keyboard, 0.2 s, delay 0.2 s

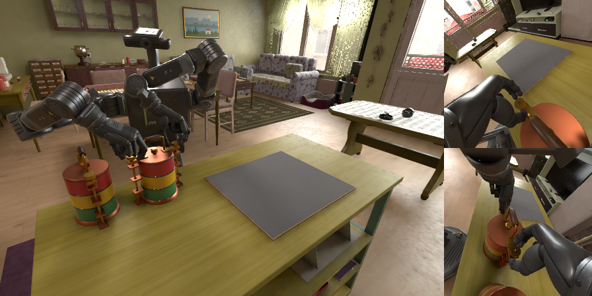R -278 325 618, -2 98 21, 99 0 11, 34, tips 15 22 124, 24 71 125, 6 71 125, -10 40 66, -22 40 60. L -161 326 724, 6 98 -20, -95 0 -32, 33, tips 15 -23 124, 23 -71 125, 7 -71 125, -10 -40 65, -21 -40 59. Base. Camera 508, 1 43 90, 100 -1 0

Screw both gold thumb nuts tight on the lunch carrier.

R> x5 thumb 0 4 0 index 0 -4 0 middle 0 -4 0 L> x4 thumb 0 -4 0 index 0 4 0 middle 0 4 0
